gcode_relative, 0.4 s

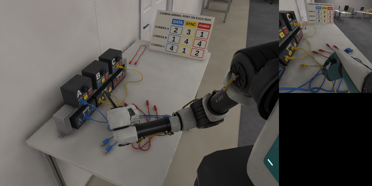R 287 -557 53, 29 -47 -84, -85 -52 0, 0, tips 15 40 122, 16 57 123, 7 44 69, -10 40 61, -21 39 55. Base. Camera 339 120 722, -15 -77 -62, -98 18 1

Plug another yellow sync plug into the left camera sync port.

G91 G1 X0.2 Y0.5 Z0.8 A0.0 B0.0 C0.0 S5.7
M100 (thumb) -0.2 -6.4 1.7
M100 (index) 0.3 3.9 1.2
M100 (middle) 0.1 0.2 2.7
M100 (ring) 0.2 0.0 3.2
M100 (little) -1.0 -0.7 1.9
